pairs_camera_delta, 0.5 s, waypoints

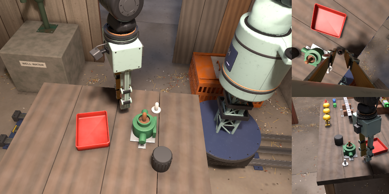R -78 2 771, -5 69 72, -35 -69 63, 38. Camera 620, 5 -69 -73

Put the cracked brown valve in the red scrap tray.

position x=+23 y=-38 z=-76 rotation rx=+0.1 ry=+0.0 rz=+0.0 grip=-3
